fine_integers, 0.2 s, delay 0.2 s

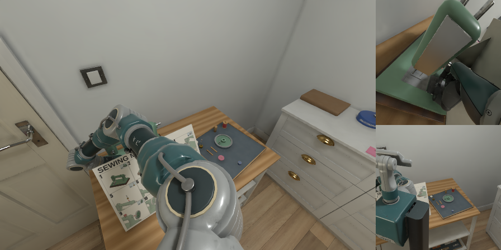R 473 -455 44, -3 -6 -100, -78 -62 6, 2, tips 17 34 106, 19 57 108, 7 45 63, -10 42 56, -22 41 51. Base. Head -80 43. Camera 68 -87 751, 13 -72 -68, -99 -17 0
47277,-45464,4356,27715,-13294,-87,172,1733,3411,10608,1860,5690,10813,661,4475,6307,-1035,4226,5600,-2180,4138,5107,0,0,0,-13976,7454

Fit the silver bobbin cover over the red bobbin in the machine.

46935,-45073,4290,27712,-13301,-60,0,1785,4062,10298,2044,4881,10307,662,4477,6299,-1058,4238,5563,-2111,4057,5185,0,0,0,-13975,7454
